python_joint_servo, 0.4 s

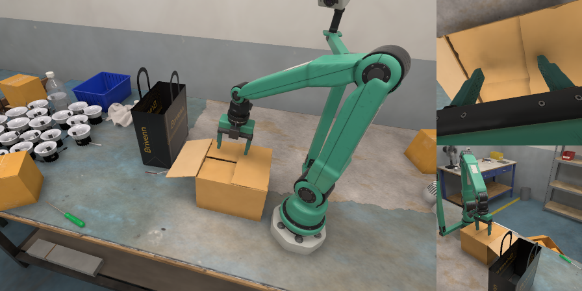R joints 29 -10 131 53 62, 259 -141 947, 7 -4 -100, -100 0 -7, 87. Camera 167 494 1472, 17 -76 -63, -97 -24 3
arm.servo_j([0.499, -0.166, 2.292, 0.933, 1.075])
arm.gripper.move(0.087)

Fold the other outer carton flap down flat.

arm.servo_j([0.383, -0.039, 2.090, 1.134, 1.040])
arm.gripper.move(0.008)
